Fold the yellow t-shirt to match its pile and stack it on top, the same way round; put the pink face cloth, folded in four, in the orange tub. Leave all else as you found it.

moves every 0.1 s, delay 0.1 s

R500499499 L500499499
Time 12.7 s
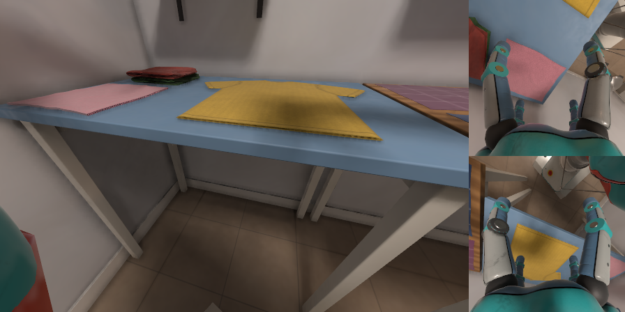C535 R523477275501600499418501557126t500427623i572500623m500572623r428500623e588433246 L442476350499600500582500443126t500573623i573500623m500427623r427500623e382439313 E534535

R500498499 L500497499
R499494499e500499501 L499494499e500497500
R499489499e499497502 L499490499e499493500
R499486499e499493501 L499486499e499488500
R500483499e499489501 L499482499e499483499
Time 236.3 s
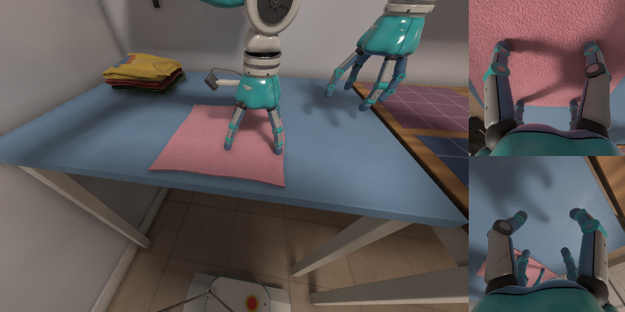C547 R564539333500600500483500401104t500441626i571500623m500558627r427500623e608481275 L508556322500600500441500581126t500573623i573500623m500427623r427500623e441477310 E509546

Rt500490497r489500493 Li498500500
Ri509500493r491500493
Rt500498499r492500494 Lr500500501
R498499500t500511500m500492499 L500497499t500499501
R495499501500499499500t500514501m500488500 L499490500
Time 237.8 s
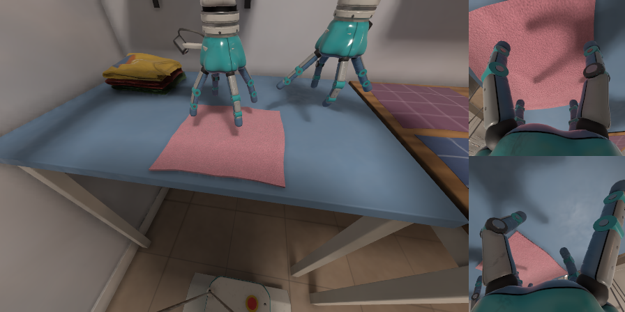C547 R545541340500600500493500400073t500454624i596500608m500540624r405500610e590483284 L489544336500600500466500594126t500573623i573500623m500427624r427500623e422469312 E509546

R480503506500496500500t500509500m500494500 L477499520501511500500
R480503506501496500500t500512499m500496499 L478499520500512500500
R480503506501496500500t500503499m500494498 L480499520500512500500
R480503506500496500500t500510497i498500502m500483494r501500500 L481500521501511500500
R482503506500497500500t500502500i499500500m500499500r499500499 L484501518501509500500
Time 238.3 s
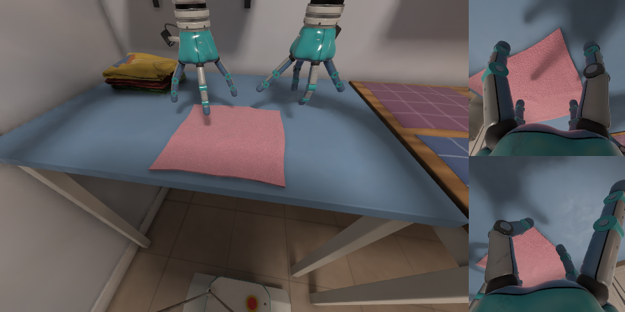C547 R534544343500600500500500400051t500465623i596500608m500529623r405500610e577483287 L477545347501600500487500599126t500573623i573500623m500427624r427500623e416470312 E509546

R487502504501498500500t500509498i499500501m500491497r500500499 L488501513500507500500
R493501502t500501502i501500499m500508503r498500498 L493500508500505500500
R498499500500499500500t500500501i503500497r497500497
Ri502500498r497500497
Ri502500498
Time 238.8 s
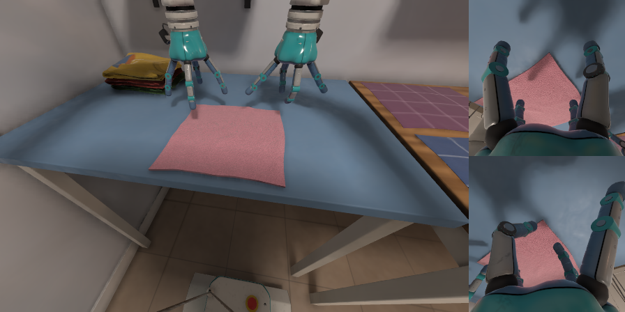C547 R530545345500600500504500400043t500471623i595500610m500526622r408500612e573483288 L472546353501600500497500600126t500573623i573500623m500427624r427500623e415471312 E509546

Ri503500497m500502500
Ri503500497 Li501500499r499500499
Li507500497r493500496
Li514500493r485500492
Ri502500498 Li515500492r487500493
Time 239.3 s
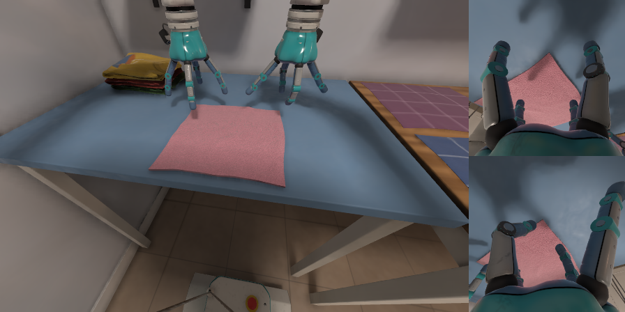C547 R530545345500600500504500400048t500469623i594500610m500530623r408500612e573483288 L472546353501600500497500600126t500573623i574500622m500427624r426500623e415471312 E509546

Li511500493r483500489
Li510500493r489500492
Li509500493r491500493
Li507500494
hold
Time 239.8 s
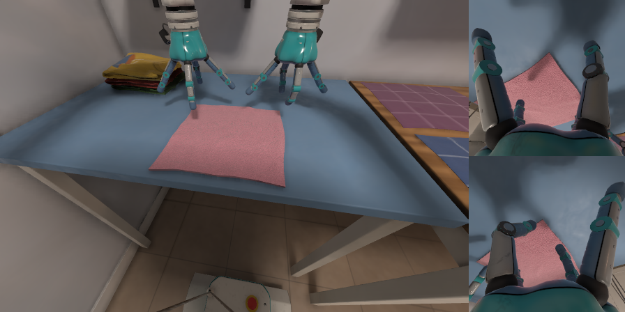C547 R530545345500600500504500400048t500469623i594500611m500530623r408500612e573483288 L472546353501600500497500600126t500573624i594500611m500427624r405500610e415471312 E509546

R499499499 Lt500491500m500508500
L500499500t500488500m500512500
R499500500 L500500500m500510499
R498500500 L500501500t500492499m500509499
R497501500 L500501500t500494499m500509499
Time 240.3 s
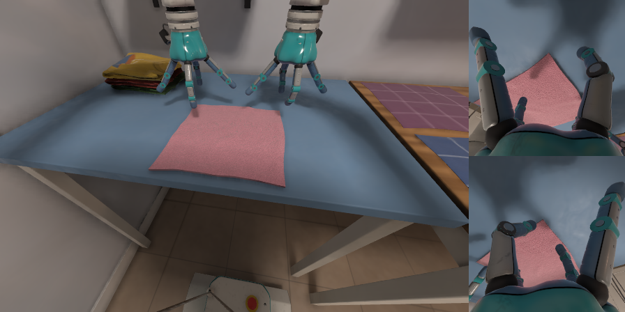C547 R529546345500600500504500400048t500469623i594500611m500530623r408500612e572484288 L472546353501600500497500600109t500561624i593500612m500439624r404500609e416472312 E509546

R497501500 L499501500t500494500m500511500
R498501500 L499501501t500494500m500511500
R498502500 L500502501t500493500m500512500
R497502500 L500502501t500493500m500511500
R496502499 L499501501t500493500m500512500
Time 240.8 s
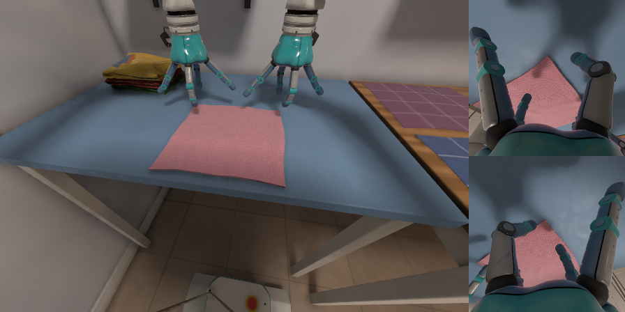C547 R528547346500600500504500400048t500469623i594500611m500530623r408500612e570484288 L472548354501600500497500600084t500551623i593500612m500454623r404500609e416473312 E509546

R497501499 L499501501t500493500m500512500
R497501500 L500501501500500501500t500493500m500511500
R497502500 L500501501t500493500m500506500
R497502500 L499501501t500488500m500504500
R497502500 L499502500t500491500
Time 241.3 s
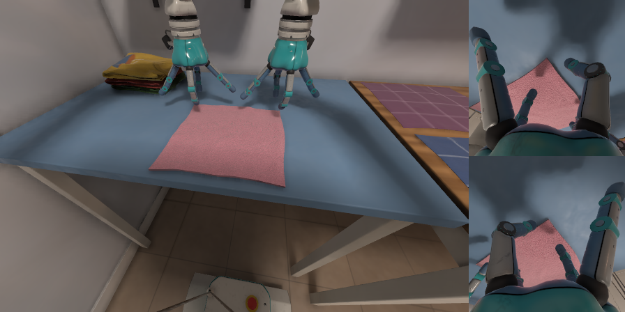C547 R526549346500600500504500400048t500469623i594500611m500530623r408500612e567485288 L472549355500600500497500600060t500541623i593500612m500468623r404500609e417474312 E509546

R497501500 L500502500t500494499i503500497m500511497r501500500
R497501500 L500501501t500497500i504500497m500501500r500500499
R497501500 L500501501t500494499i503500497m500508498r500500499
R497501500 L500501501t500497500m500496501r498500499
R497502500 L499501501i503500497r500500501
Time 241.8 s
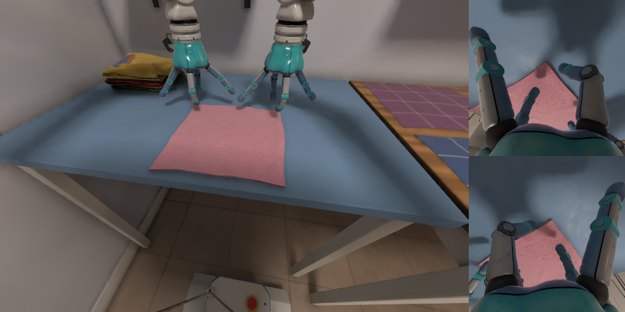C547 R525551347500600500504500400048t500469623i594500611m500530623r408500612e565486288 L472551355500600500497500600043t500531623i593500611m500474622r405500609e418475312 E509546

R497502500 L499502501r500500501
R497502500 L499502501i503500497r501500500
R498501500 L500501501
R497501500 L500501501
R497501500501500500500 L500501501i506500495
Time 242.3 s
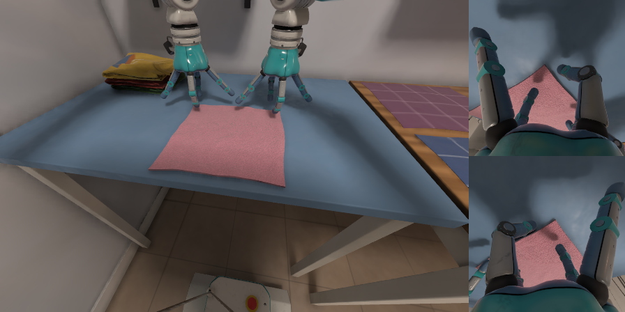C547 R523552347500600500504500400048t500469623i594500611m500530623r408500612e562486288 L472552356500600500497500600046t500530623i592500612m500470623r406500611e419476312 E509546

R498501499 L499501500r498500498
R499501499 L500501500r498500498
R499500500 Li502500498r498500498
Lr498500498
Lr498500498
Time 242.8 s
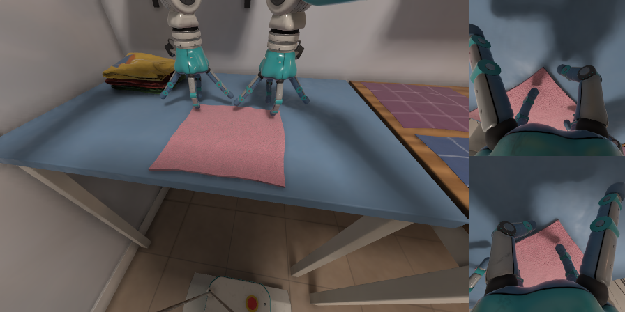C547 R522553347500600500504500400048t500469623i594500611m500530623r408500612e561487288 L472553357500600500497500600047t500530623i596500609m500470623r408500613e420477311 E509546

Lr498500498
Li502500498
hold
R500499499 L499499499r496500497
R500501499 L499500499
R500502499 L500501499
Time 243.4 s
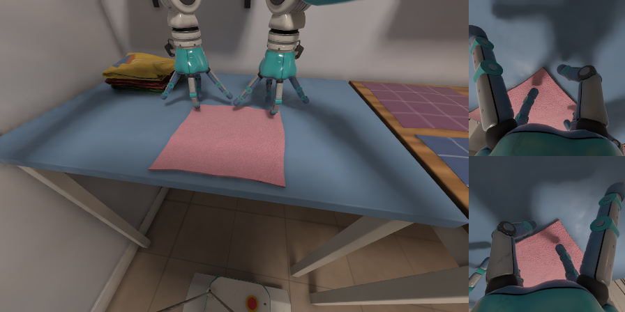C547 R522554348500600500504500400048t500469623i594500611m500530623r408500612e561487288 L471554357500600500497500600047t500530623i595500610m500470623r409500613e420477311 E509546

R499501499 L500502500r497500497
R500501499 L500502499r497500497
R500501499 L500501499r497500497
R500502499 L500501499r498500498
R500502499 L500501499
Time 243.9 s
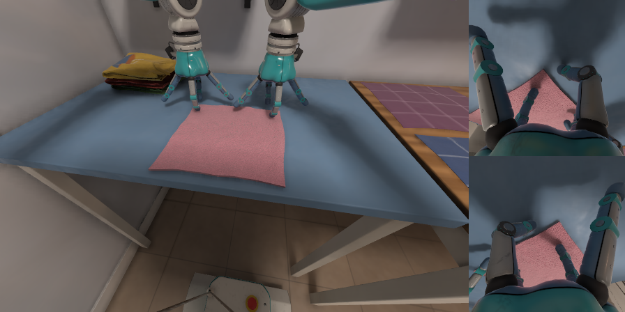C547 R522555347500600500504500400048t500469623i594500611m500530623r408500612e560487287 L471555357500600500497500600047t500530623i595500610m500470623r407500612e420478311 E509546

R500501499 L500501499
R500501499 L500501499r496500496
R500501499 L500502499
L500502499m500499500
R500501500
